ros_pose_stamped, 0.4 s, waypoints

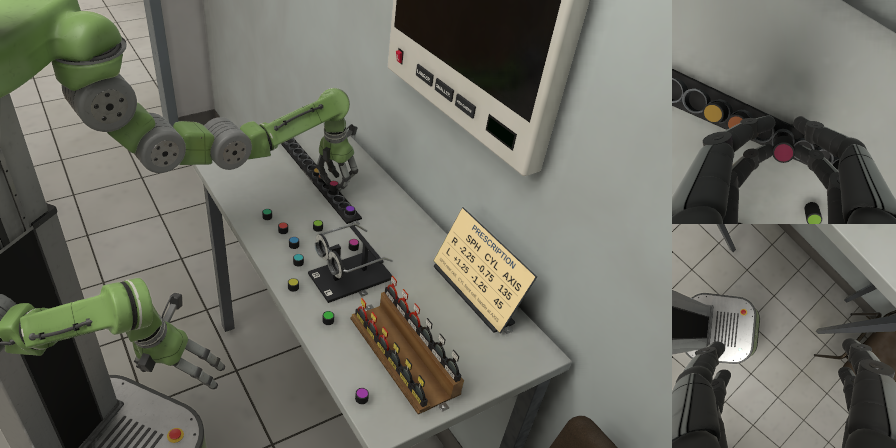R 383 -41 105, 4 31 -95, 99 12 9, 126, tips 18 -74 147, 18 74 147, -18 74 147, -18 -74 147. L 365 714 50, 3 11 -99, 98 -22 0, 20, tips 18 18 146, 18 -18 146, -18 -19 146, -18 19 147. Base. Camera 945 -613 1100, -31 70 -64, 91 42 3
right_pose: {position: {x: 0.3834, y: -0.0407, z: 0.1051}, orientation: {x: -0.650, y: -0.743, z: -0.133, w: 0.087}}
right_gripper: {position: 0.1261}
right_thumb: {thumb_x: 0.0184, thumb_y: -0.0738, thumb_z: 0.1467}
right_index: {index_x: 0.0184, index_y: 0.0737, index_z: 0.1467}
right_middle: {middle_x: -0.0184, middle_y: 0.0737, middle_z: 0.1467}
right_ring: {ring_x: -0.0184, ring_y: -0.0737, ring_z: 0.1467}
left_pose: {position: {x: 0.3654, y: 0.7141, z: 0.0502}, orientation: {x: -0.779, y: -0.624, z: -0.045, w: 0.036}}
left_gripper: {position: 0.0197}
left_thumb: {thumb_x: 0.0184, thumb_y: 0.0178, thumb_z: 0.1465}
left_index: {index_x: 0.0184, index_y: -0.0179, index_z: 0.1461}
left_middle: {middle_x: -0.0184, middle_y: -0.0188, middle_z: 0.1465}
left_ring: {ring_x: -0.0184, ring_y: 0.0187, ring_z: 0.1466}
base: {forward: 0.0000, left: 0.0000, turn_left: 0.000}

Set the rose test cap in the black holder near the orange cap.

right_pose: {position: {x: 0.3836, y: -0.0406, z: 0.1051}, orientation: {x: -0.650, y: -0.743, z: -0.133, w: 0.086}}
left_pose: {position: {x: 0.3650, y: 0.7140, z: 0.0471}, orientation: {x: -0.779, y: -0.624, z: -0.047, w: 0.037}}
left_gripper: {position: 0.0198}
left_thumb: {thumb_x: 0.0184, thumb_y: 0.0180, thumb_z: 0.1464}
left_index: {index_x: 0.0184, index_y: -0.0182, index_z: 0.1462}
left_middle: {middle_x: -0.0184, middle_y: -0.0023, middle_z: 0.1405}
left_ring: {ring_x: -0.0184, ring_y: 0.0018, ring_z: 0.1406}
base: {forward: -0.0002, left: 0.0000, turn_left: 0.000}
